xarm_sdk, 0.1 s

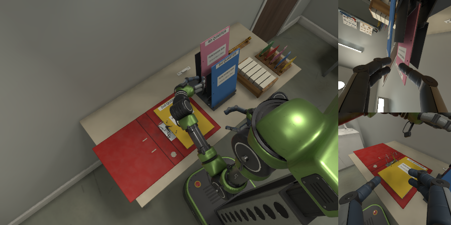R 287 12 980, 53 73 -43, 84 -53 14, 59, tips 0 -39 145, 12 37 147, -12 37 146. L 512 46 1058, 28 -95 -16, 89 32 -33, 16, tips 0 17 145, 12 -15 146, -12 -16 146. Base. Camera 56 538 1922, 38 -28 -88, -50 -86 5
right.set_servo_cartesian([287.4, 12.4, 979.7, 162.1, -63.1, 74.1])
right.set_gripper_position(400)
right.move_thumb(0.0, -39.0, 145.3)
right.move_index(11.5, 37.4, 146.8)
right.move_middle(-11.5, 37.5, 146.4)
left.set_servo_cartesian([512.2, 46.1, 1058.3, -115.6, 68.8, 172.4])
left.set_gripper_position(105)
left.move_thumb(0.0, 17.1, 145.4)
left.move_index(11.5, -15.5, 146.5)
left.move_middle(-11.5, -15.8, 146.3)
base.move(0.0, 0.0, 0.0)

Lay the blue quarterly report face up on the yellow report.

right.set_servo_cartesian([287.8, 12.4, 979.5, 162.1, -63.1, 74.0])
right.set_gripper_position(405)
right.move_thumb(0.0, -39.7, 145.1)
right.move_index(11.5, 37.1, 146.6)
right.move_middle(-11.5, 37.4, 146.4)
left.set_servo_cartesian([517.2, -3.5, 1064.3, -112.3, 71.2, 174.9])
left.set_gripper_position(108)
left.move_thumb(0.0, 16.7, 145.7)
left.move_index(11.5, -15.8, 146.6)
left.move_middle(-11.5, -16.0, 146.3)
base.move(0.1, 0.1, 0.0)
